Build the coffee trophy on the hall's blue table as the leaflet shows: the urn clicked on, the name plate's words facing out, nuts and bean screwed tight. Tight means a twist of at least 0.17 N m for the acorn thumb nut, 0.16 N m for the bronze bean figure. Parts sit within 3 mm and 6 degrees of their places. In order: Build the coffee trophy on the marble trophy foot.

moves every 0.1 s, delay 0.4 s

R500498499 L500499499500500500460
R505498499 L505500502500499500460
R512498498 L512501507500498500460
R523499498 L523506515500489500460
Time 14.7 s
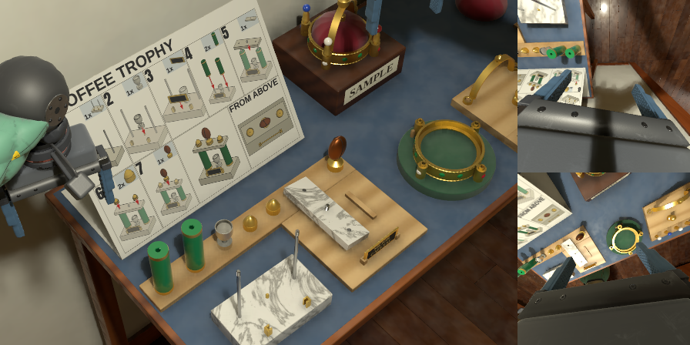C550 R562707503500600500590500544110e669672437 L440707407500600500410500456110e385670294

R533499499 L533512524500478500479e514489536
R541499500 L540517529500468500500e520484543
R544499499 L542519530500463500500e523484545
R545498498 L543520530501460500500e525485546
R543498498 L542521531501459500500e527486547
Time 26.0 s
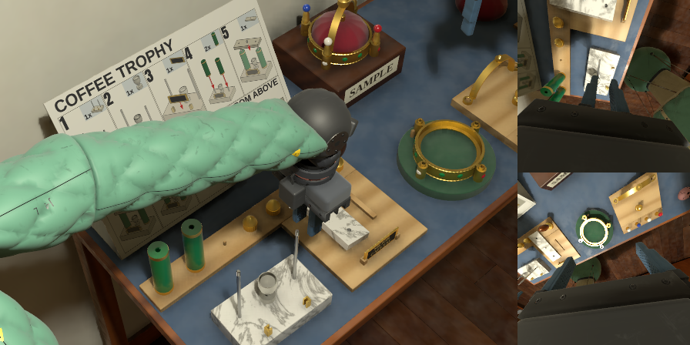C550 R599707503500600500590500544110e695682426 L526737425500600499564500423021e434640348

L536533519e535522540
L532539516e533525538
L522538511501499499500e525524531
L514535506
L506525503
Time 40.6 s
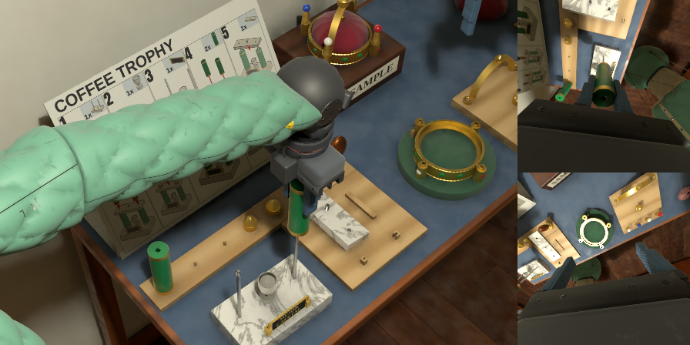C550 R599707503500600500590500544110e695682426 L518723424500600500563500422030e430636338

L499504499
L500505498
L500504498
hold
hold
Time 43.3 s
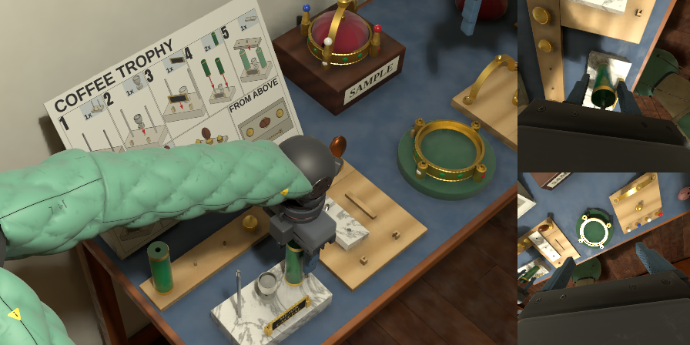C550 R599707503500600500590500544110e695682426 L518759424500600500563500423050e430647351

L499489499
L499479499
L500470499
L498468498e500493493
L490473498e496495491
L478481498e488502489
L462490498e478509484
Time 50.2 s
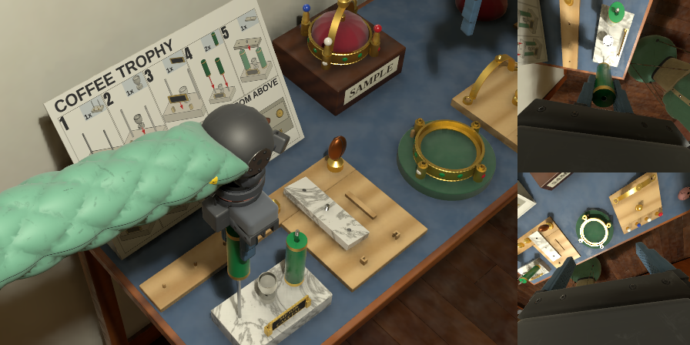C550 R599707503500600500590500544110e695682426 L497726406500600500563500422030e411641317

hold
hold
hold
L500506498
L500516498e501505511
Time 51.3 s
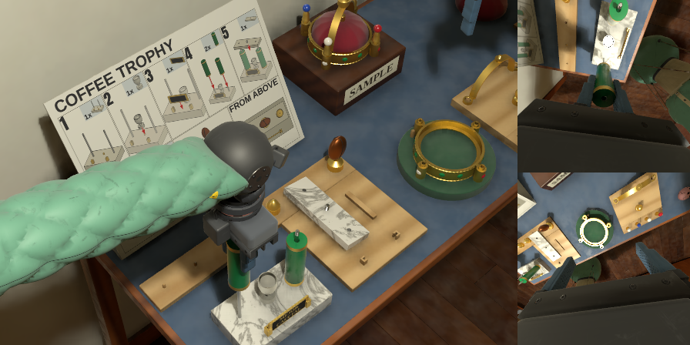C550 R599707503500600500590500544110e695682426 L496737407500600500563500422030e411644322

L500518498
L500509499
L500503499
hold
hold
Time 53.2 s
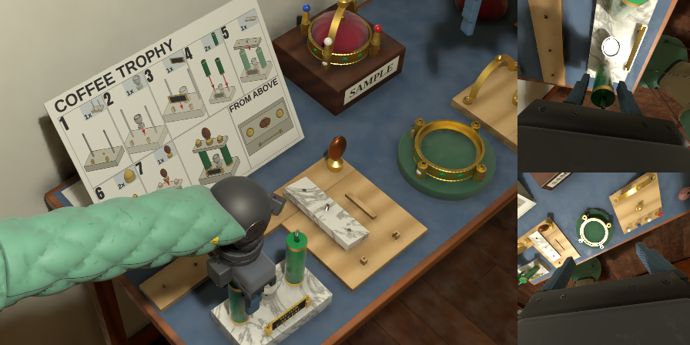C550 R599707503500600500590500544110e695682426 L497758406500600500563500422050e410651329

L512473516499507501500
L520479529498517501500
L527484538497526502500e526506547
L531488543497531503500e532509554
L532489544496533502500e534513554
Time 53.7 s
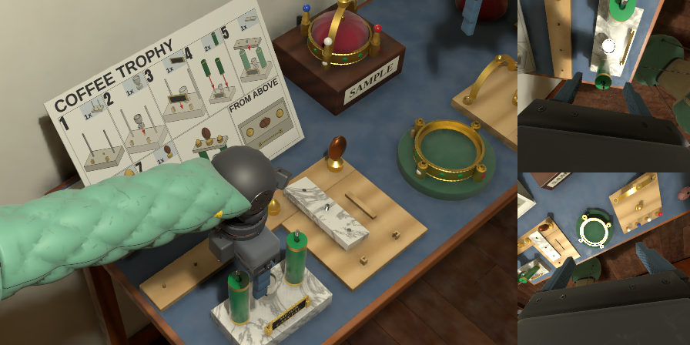C550 R599707502500600500590500544110e695682426 L499742410499600500559501419074e413646328

L532492543496533502500e533518553
L531495542496532501500e534520552
L532500543495532501500e537524553
L530507542495532501500e538528551
L529518540495533500500e537534549
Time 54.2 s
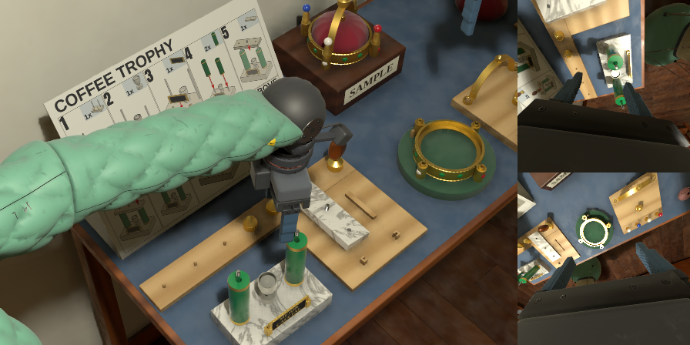C550 R599707503500600500590500544110e695682426 L513737430495600495516496401074e424648346

L525527535495532500500
L519537527494531500500
L514544519494530500500
L508545511495524499500e516538527
L504540505497516499500
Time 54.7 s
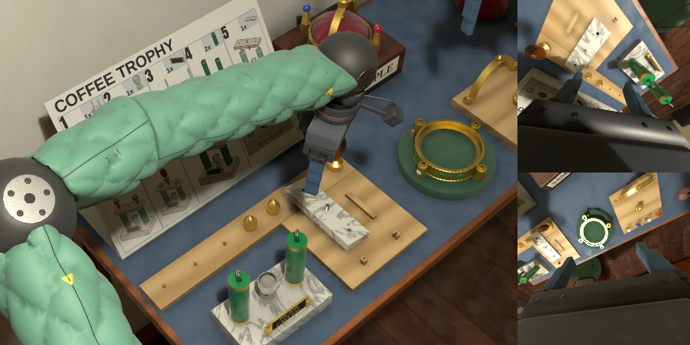C550 R599707503500600500590500544110e695682426 L529741452489599490459486410074e442659370

L501528502499508500500
L500518499
L500508499501500500500
hold
hold
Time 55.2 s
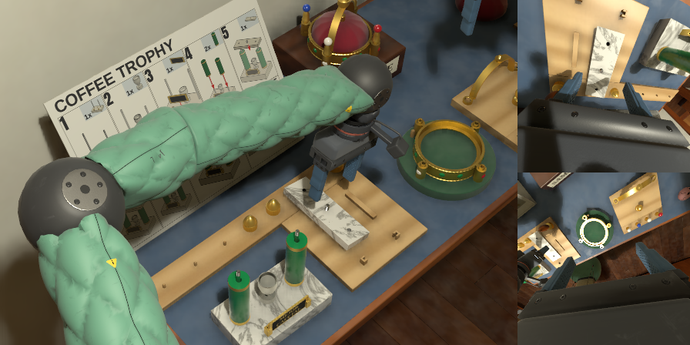C550 R599707503500600500590500544110e695681426 L534764460485598486426479436074e451678385

hold
L499506498
L497514497
L496520496
L496520496
L497516496
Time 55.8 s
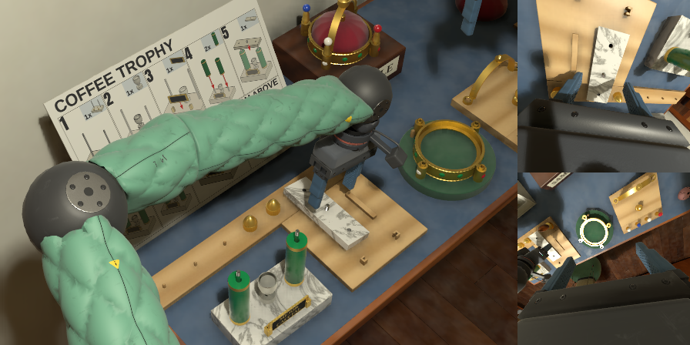C550 R599707503500600500590500544110e695681426 L535767460485598487426480436074e451679385

L498510497
L499504498
hold
L499499499
L499499499500500500460
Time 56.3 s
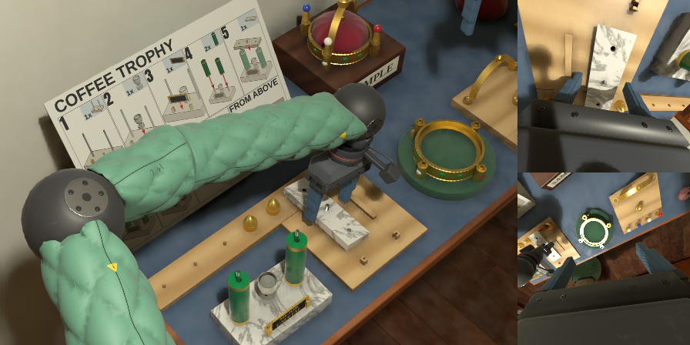C550 R599707503500600500590500544110e695681426 L533776459485598487426480436074e449684386

L499499499500500500460
L500498499500500500460
L500498498500500500460
L500498498500500500490
L500498499500500500490
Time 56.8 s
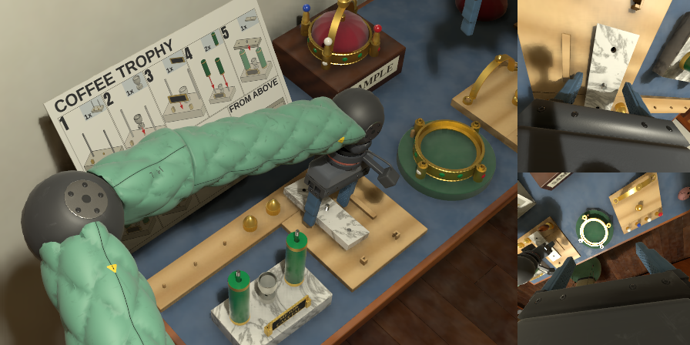C550 R599707503500600500590500544110e695682426 L533777459485598487426480436061e449685387

L500498499500500500490
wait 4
L499490499e505498502
L499479498
L498464496
L497453493501498500500
L493447488502494500500
L490447481503488500500e491472482
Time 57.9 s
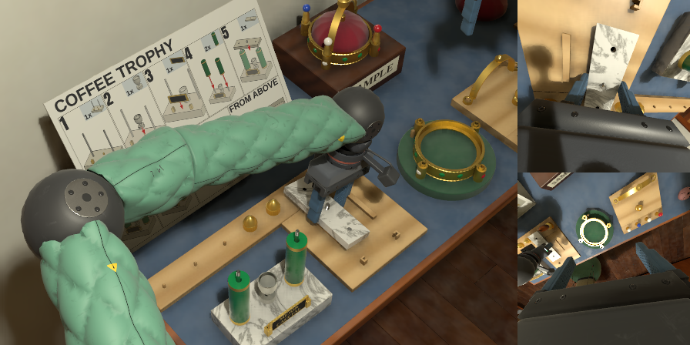C550 R599707503500600500590500544110e695681426 L533775459485598487426480436053e449684386

L485452475505478501500e486469476
L483456470506469501500e482468471
L480463465507462500500e477470467
L477468461508457499500e475469461
L476474459508454499500e474471458
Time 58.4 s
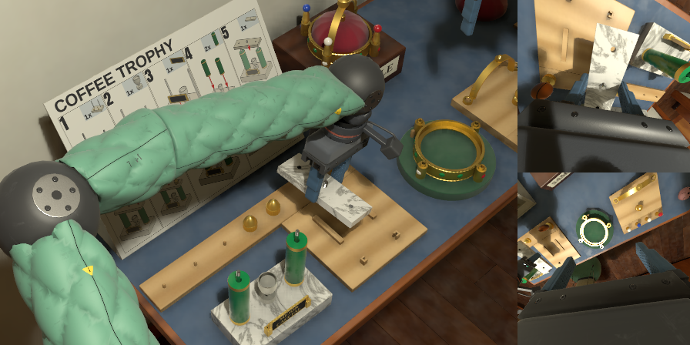C550 R599707503500600500590500544110e695681426 L530753453486598488434482427053e445671379

L475478457508452498500e475472455
L475482457507452498500e477474454
L475487457506453497500e479477454
L478495462504462497500e482485462
L482503469502472497500e485493473
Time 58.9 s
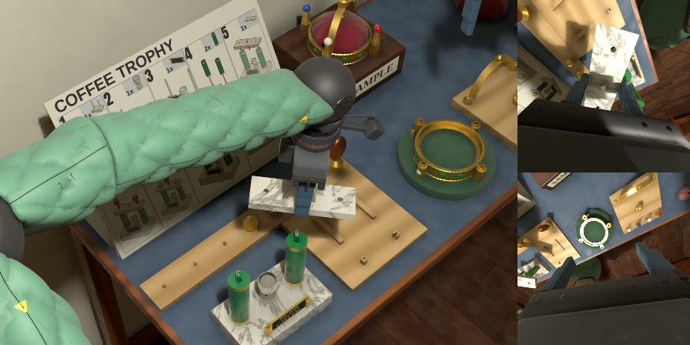C550 R599707503500600500590500544110e695682426 L519737435493600494499494400053e432653358

L489509481501485499500
L495510492
L499506497
L499502498
L499498498
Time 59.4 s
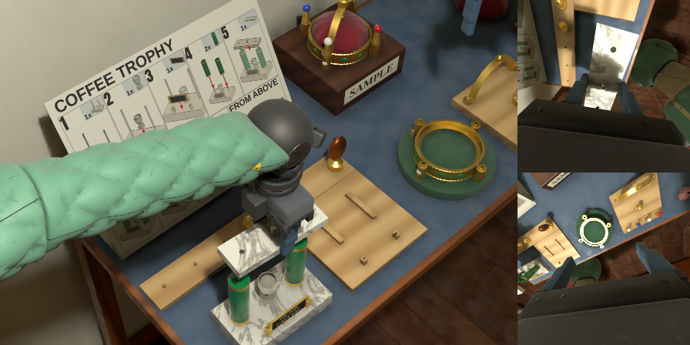C550 R599707502500600500590500544110e695682426 L508735416500600500563500422053e420641333

hold
hold
hold
hold
hold
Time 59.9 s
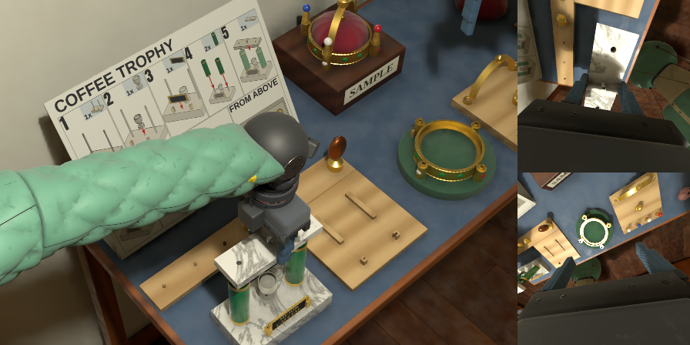C550 R599707503500600500590500544110e695682426 L507738415499600500563501422053e420642333

L500499498
L499501498500500499500
L499503499
L499504499
L500504499
L500503498
L500503498
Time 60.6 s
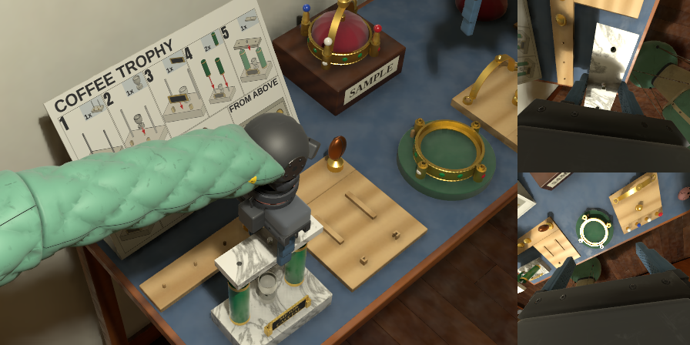C550 R599707503500600500590500544110e695682426 L507738415500600500563500422053e419642333

L500504498
L500504499
L500504499
L499503499
L500504498
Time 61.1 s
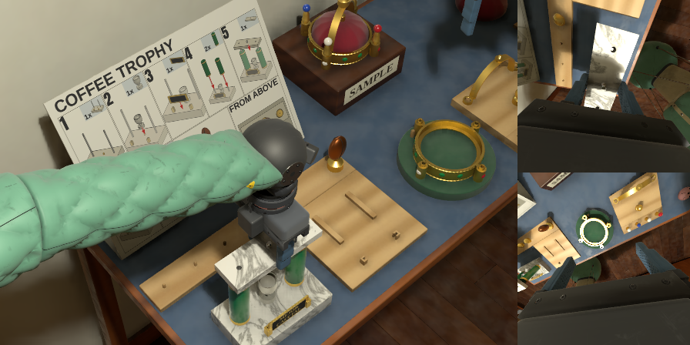C550 R599707503500600500590500544110e695682426 L507742415500600500563500422053e419644335

L500503499
L500503499e503503508
L500502499e503502507
hold
hold
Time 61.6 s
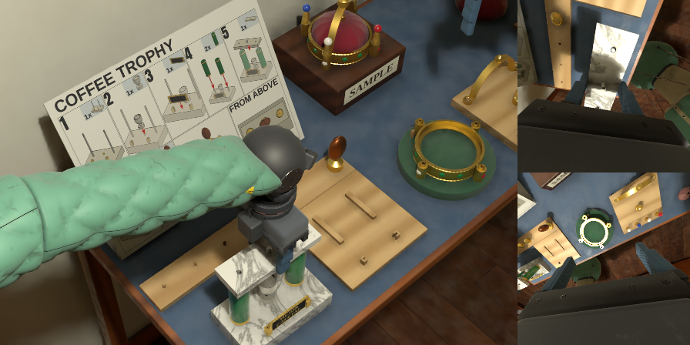C550 R599707503500600500590500544110e695682426 L507745415500600500563500422053e419645336

L500498499
hold
hold
hold
hold
hold
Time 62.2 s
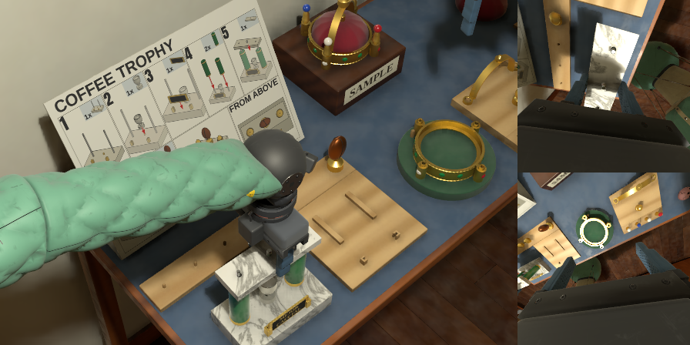C550 R599707503500600500590500544110e695682426 L507746415500600500563500422053e419644336

hold
hold
L500499499500500500520
hold
hold
hold
L499498498
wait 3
L500498499
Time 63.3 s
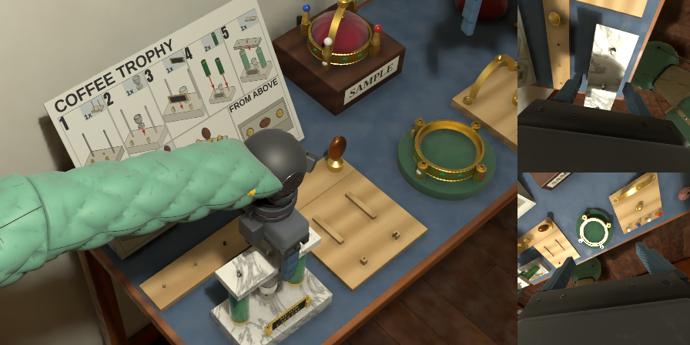C550 R599707503500600500590500544110e695682426 L508746415500600500563500422073e420644336

L500491499
L499483500500499500467
L498476506500495500500
L496475515500489500500
L494482530500481500500e516494513
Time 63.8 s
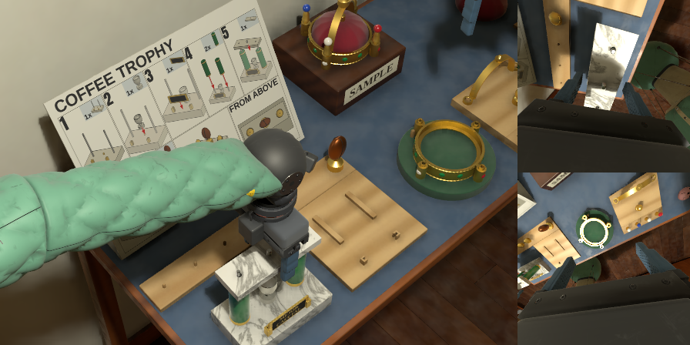C550 R599707503500600500590500544110e695682426 L507746415500600500563500422073e419644336

L492492543500474500500e521496522
L490503549501471500500e524501530
L489511550501469500500e524506534
L490522545501468500500e524510536
L492532538501468500500e523513537
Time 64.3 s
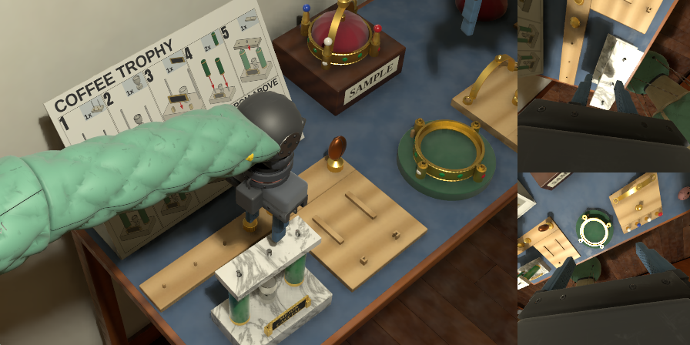C550 R599707502500600500590500544110e695682426 L505736427500600499580500440040e425640338

L494542529501468501500e522515536
L495546521501470501500
L497546512501475500500e505529530
L498539505501483500500e497531524
L498528501501491500500
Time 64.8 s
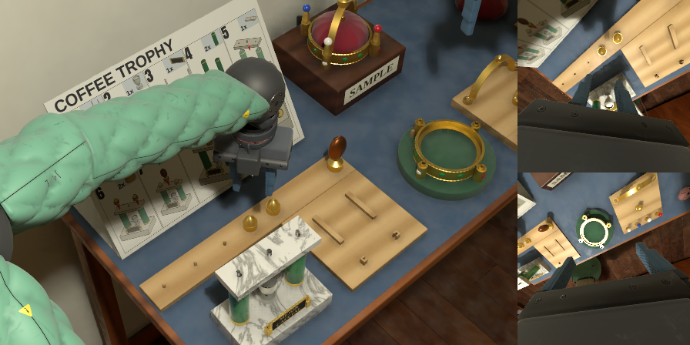C550 R599707503500600500590500544110e695681426 L501747448500600499599500487040e433642349

L499518499
L500508499
hold
hold
hold
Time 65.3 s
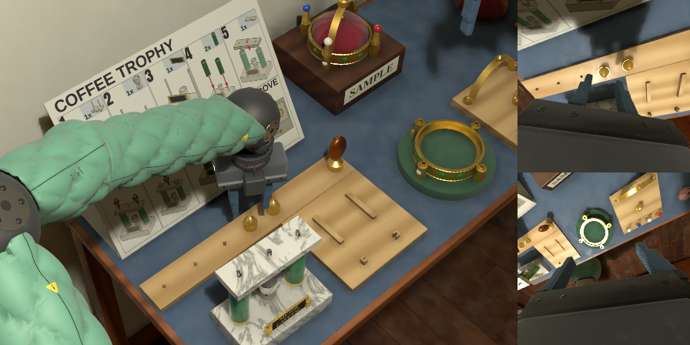C550 R599707503500600500590500544110e695681426 L500767453500600500598500519040e436652360

L499507499
L500515499
L500521499
L500521499e495525515
L499516499e491527512
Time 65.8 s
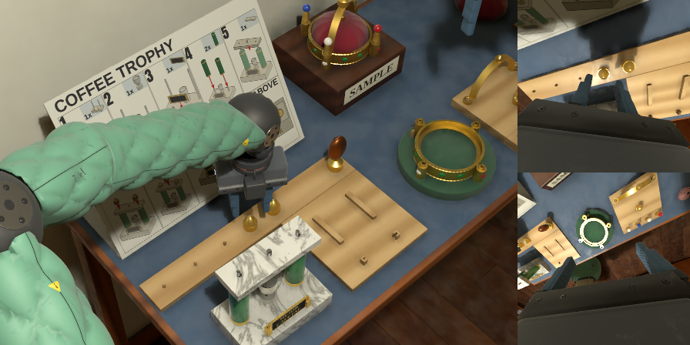C550 R599707503500600500590500544110e695681426 L500769453500600500598500519040e436652361

L499511498e491525510
L500504499e497516508
hold
hold
L499499498500500500460
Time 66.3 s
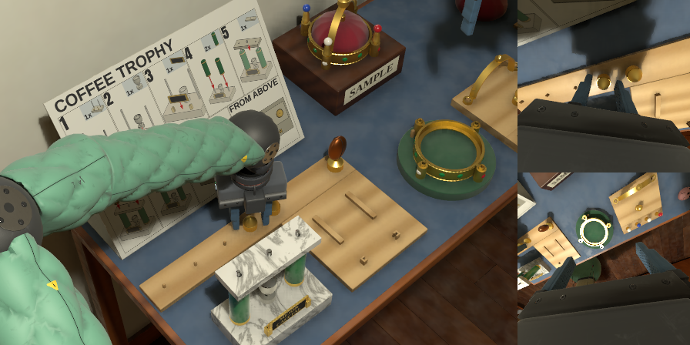C550 R599707503500600500590500544110e695682426 L500779453500600500598500519040e433661365

L499499498
hold
L500498499
hold
hold
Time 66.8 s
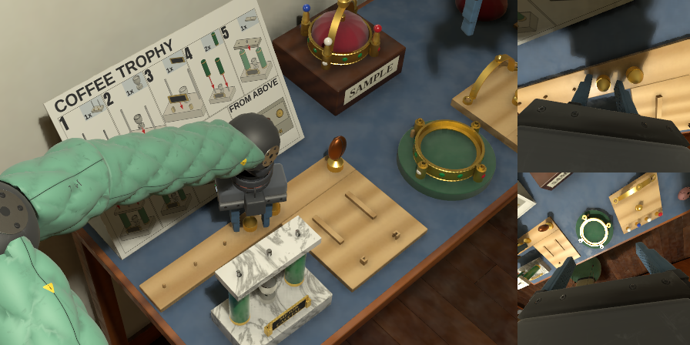C550 R599707503500600500590500544110e695681426 L500779453500600500598500519034e433661365

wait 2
L499489499
L499478499500499500500
L500462497500491500500
L500451493500482500500
L499443487500473500500e508467481
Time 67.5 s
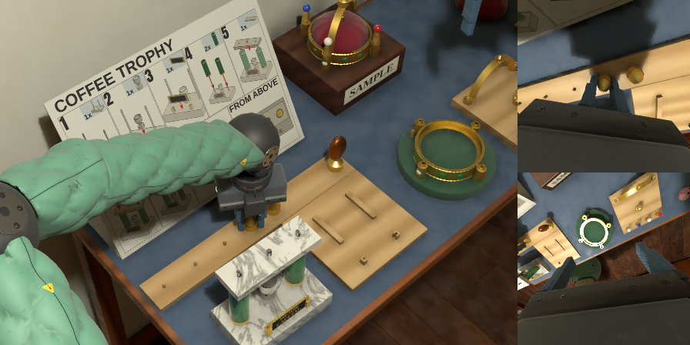C550 R599707503500600500590500544110e695681426 L500779453500600500598500519023e433661364

L498445479500467500500e509463476
L498450470500463500500e509461470
L497456462500463499500e505465467
L495464454500463499500e492476464
L495471449499463500500e490480463
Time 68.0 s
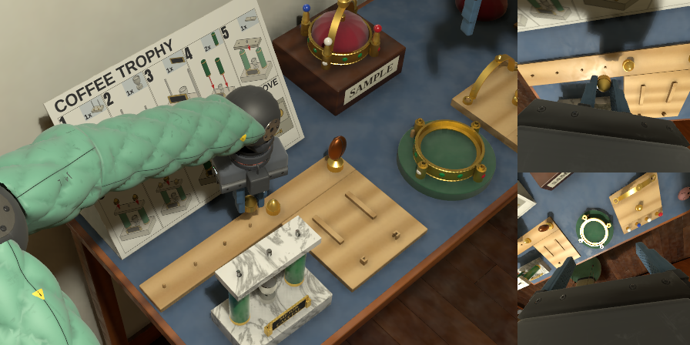C550 R599707503500600500590500544110e695681426 L500758450500600500589500546023e434645353

L495480446499464500500e488485464
L496484445499465500500e485489465
L496490448500470500500e477501470
L496497455499479500500e479505478
L497504470499489500500e488506490
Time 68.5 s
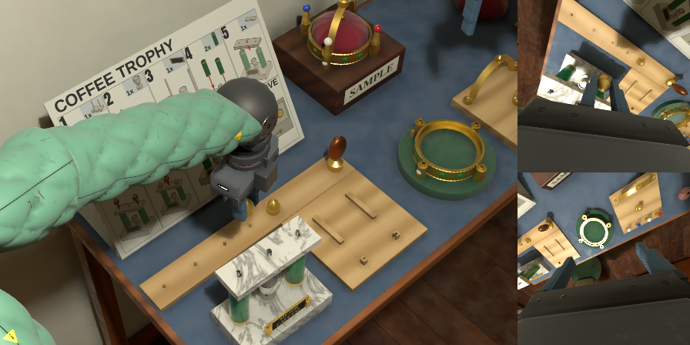C550 R599707502500600500590500544110e695682426 L498740431500600501547500588023e433631335

L498508484e495504500
L500507494
hold
hold
hold
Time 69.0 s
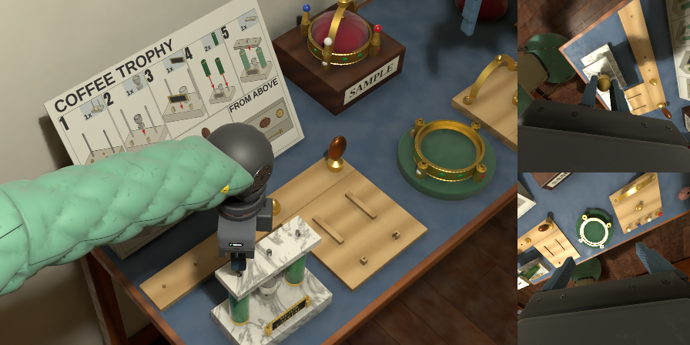C550 R599707502500600500590500544110e695682426 L497737407500600500503500600023e424628318

L499499498
L499501498
L499503498
L500504499
L500504499
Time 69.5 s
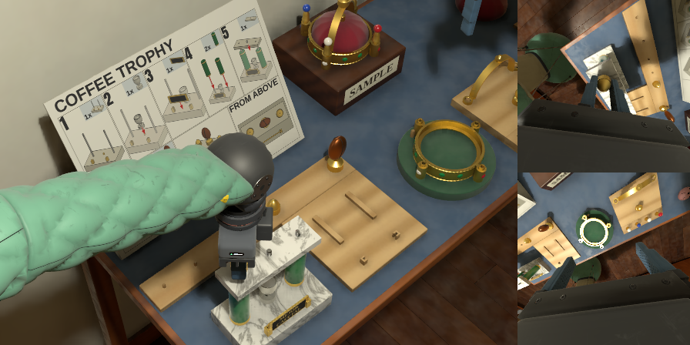C550 R599707503500600500590500544110e695682426 L497738407500600500503500600023e424628318

L500503499
L499503498
L499504498
L499504499
L500502499
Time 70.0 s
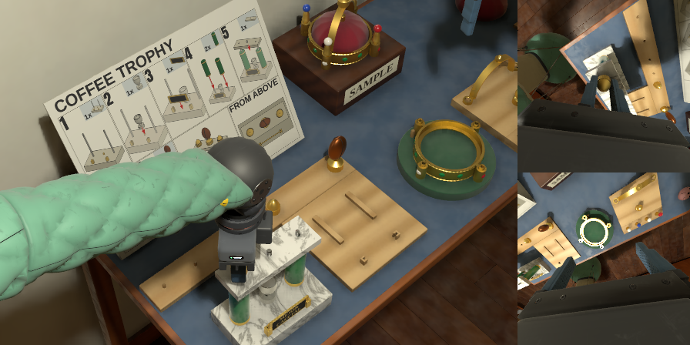C550 R599707503500600500590500544110e695682426 L497740406500600500503500600023e424629319

hold
hold
L500500498500515499500
L500500498500531499500
L500500498500544499500e478527511
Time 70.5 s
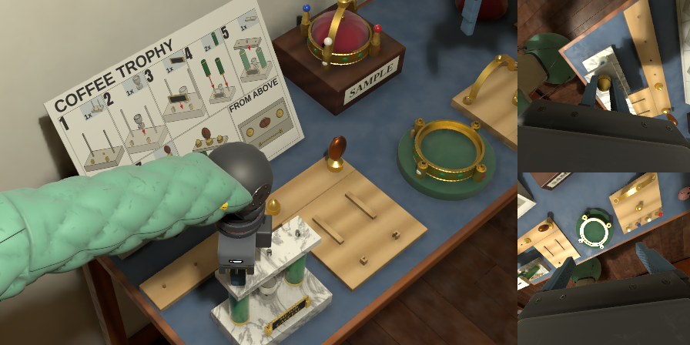C550 R599707503500600500590500544110e695682426 L496742406500600500503500600022e424629320

L500500499500552499500
L500500499500555500500
L500500499500556500500e479532512
L500500499500556499500
L500500499500556499500e483529511
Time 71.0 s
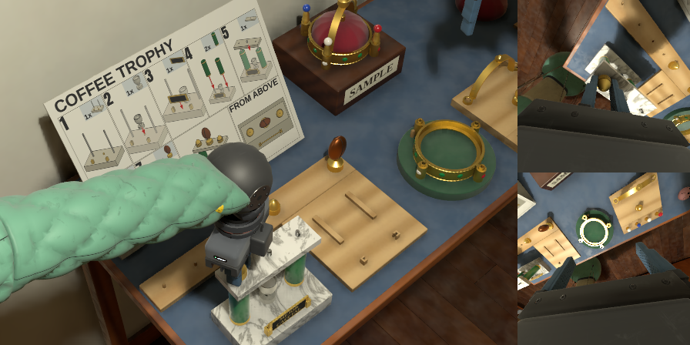C550 R599707503500600500590500544110e695682426 L496742406500600500547500588022e418635321

L500500499500556499500
L500500499500556500500
L500500499500555500500e489527512
L500500499500556500500
L500500499500556500500e491525511
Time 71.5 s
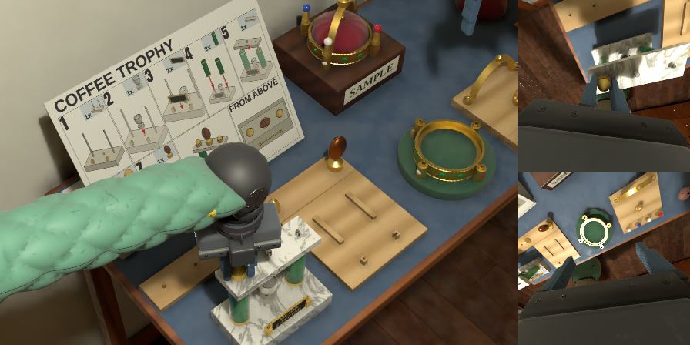C550 R599707503500600500590500544110e695682426 L496742406500600500600500508022e408649324

L500500499500556500500
L501500499500556500500e493524511
L501500499499556500500
L501500499499556500500e493522510
L501500499500557499500
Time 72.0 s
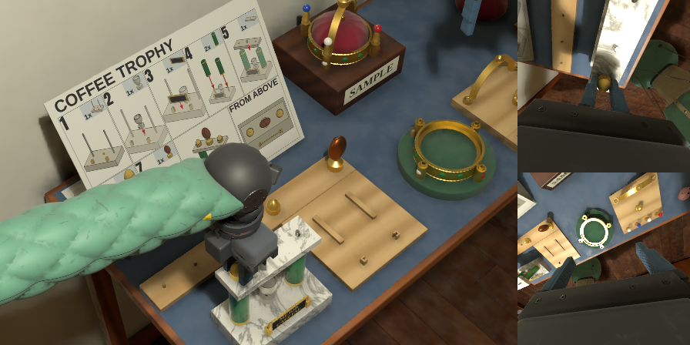C550 R599707503500600500590500544110e695682426 L496742406499600500554500416022e400664328

L501500499500557499500e494523509
L501500499499557499500
L501500499499557500500e496520509
L501500498499556500500
L501500498499556500500e497520509
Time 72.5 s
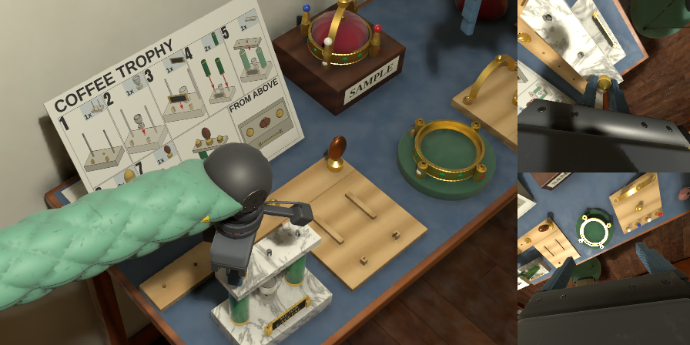C550 R599707503500600500590500544110e695682426 L496742407499600500460500409022e397674330

L501500498499555500500
L501500498500549500500e498518508
L501500498499539500500
L500500498499525500500
hold
